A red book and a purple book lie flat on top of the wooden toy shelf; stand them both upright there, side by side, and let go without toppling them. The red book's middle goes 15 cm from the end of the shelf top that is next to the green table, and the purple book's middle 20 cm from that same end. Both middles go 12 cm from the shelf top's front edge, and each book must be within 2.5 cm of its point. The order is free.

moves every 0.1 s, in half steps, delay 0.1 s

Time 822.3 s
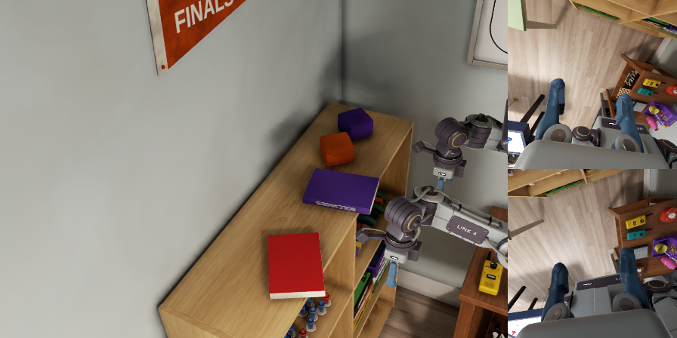C539 R602750520500600500551500586072e666725523 L560755459500600500551500586072e618725446

hold
B505502500
B516508500
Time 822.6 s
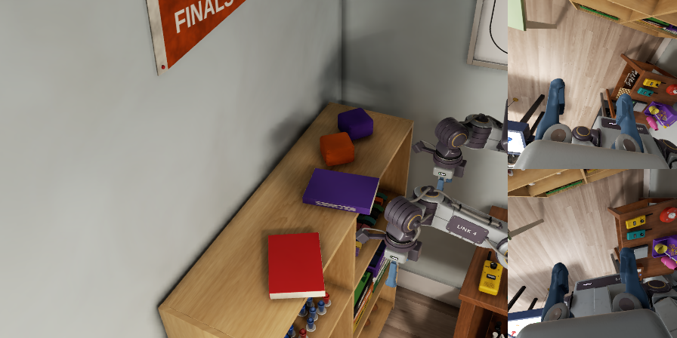C539 R602750520500600500551500586072e666725523 L560755459500600500551500586072e618725446

B531516500
B542522500
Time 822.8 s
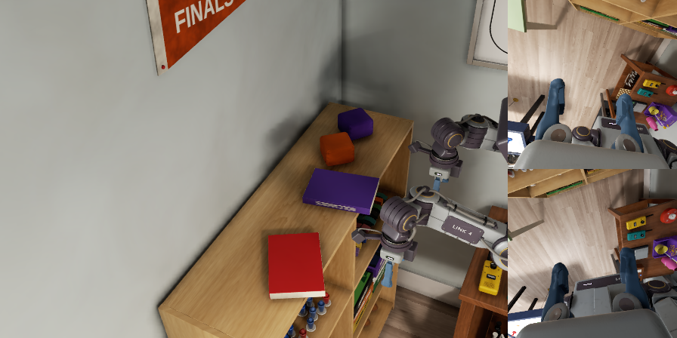C539 R598750520500600500551500586072e663725524 L556756460500600500551500586072e616725446

B545523500
B541521500
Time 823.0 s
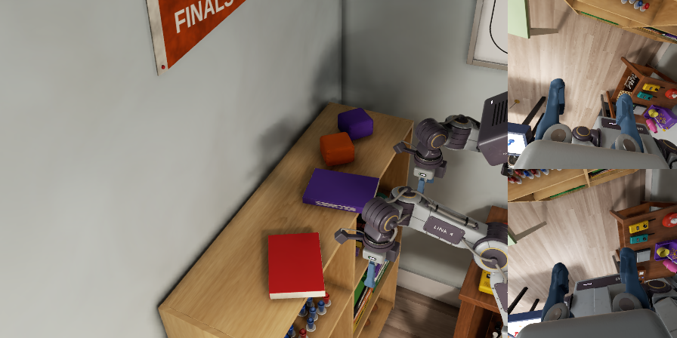C539 R587750521500600500551500586072e654725524 L545755460500600500551500586072e607725447

B530515500
B515508500
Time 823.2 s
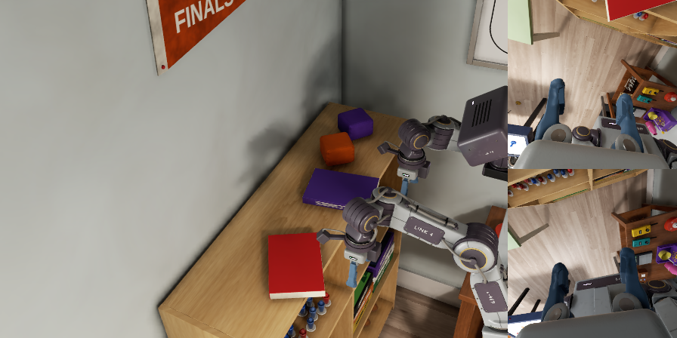C539 R578750522500600500551500586072e644725525 L536755461500600500551500586072e597725447

hold
hold
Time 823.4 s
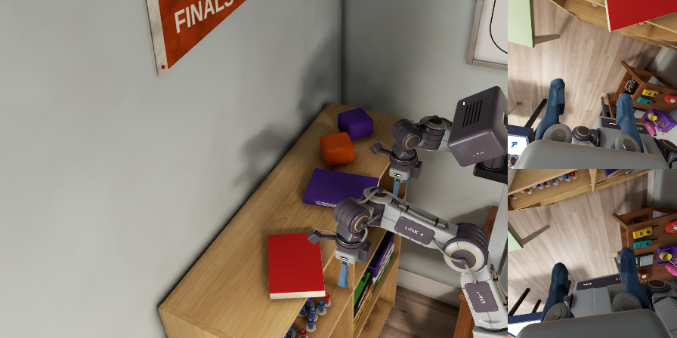C539 R575750522500600500551500586072e639725525 L533755461500600500551500586072e592725448

hold
hold
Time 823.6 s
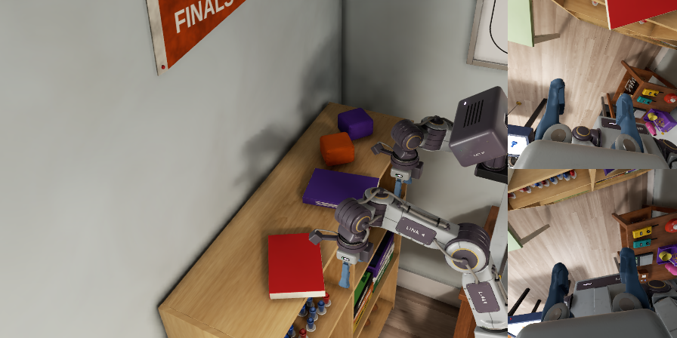C539 R576750522500600500551500586072e640725525 L534755461500600500551500586072e592725447

hold
L493514506510490508500
L489530513517480517500e482488437
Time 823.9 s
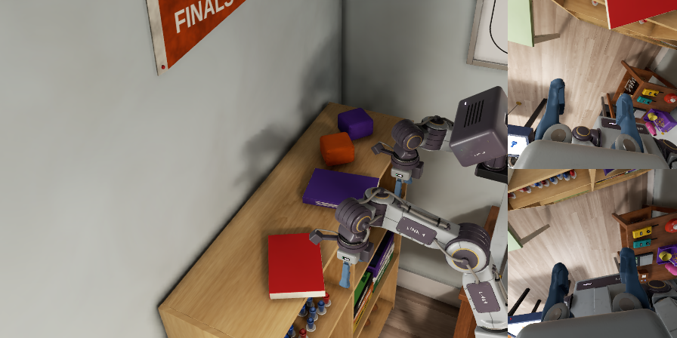C539 R576750522500600500551500586072e640725525 L534755461500600500551500586072e592725447

L486542514522472521500e462488388
L491542512524470522500e450500354
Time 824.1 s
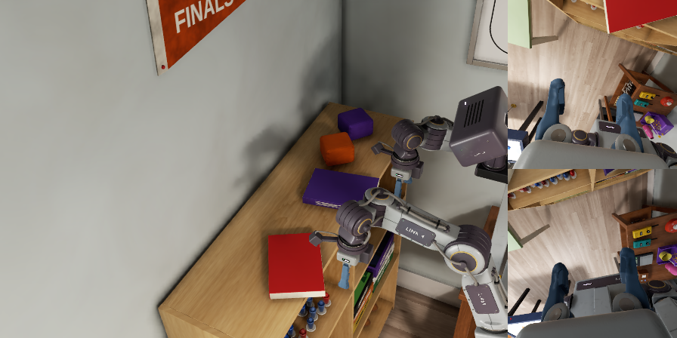C539 R576750522500600500551500586072e640725525 L533758462496600504548498588072e591724444

L491538512526470521500e447516340
L490536513529470524500
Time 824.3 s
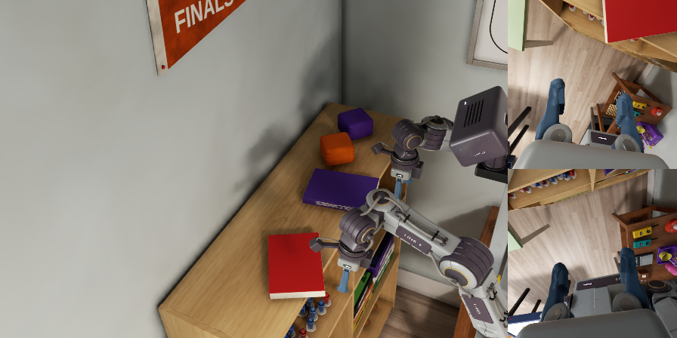C539 R576750522500600500551500586072e640725525 L532762463490599510540495592072e587723433

L489536517534470524500
L489536517534470522500
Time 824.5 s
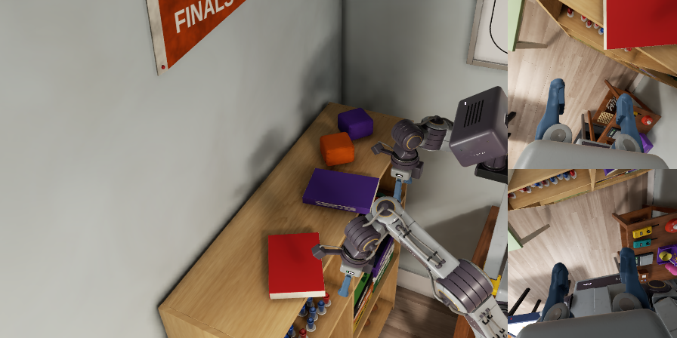C539 R576750522500600500551500586072e640725525 L531765464483597516532490594072e582725420

L490538515537472521500
L490538513536472518500
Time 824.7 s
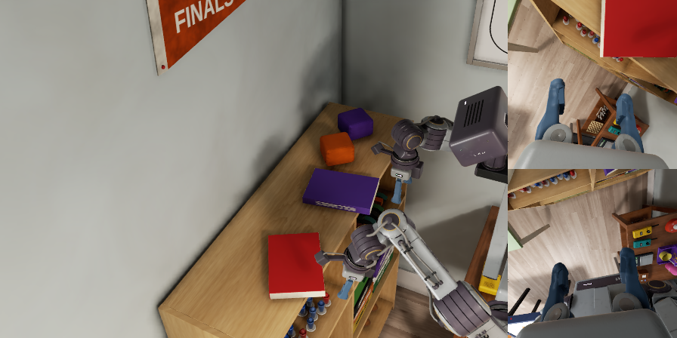C539 R576750522500600500551500586072e640725525 L530768465475594523524483596072e579729410

L492538514538474519500
L492538514538474517500
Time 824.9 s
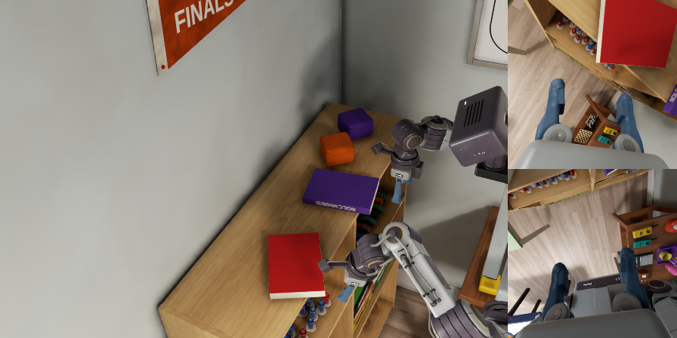C539 R576750522500600500551500586072e640725525 L529772466467590530517475595072e577733403

L493538512539476515500e477562439
L493536512540476513500e474568447
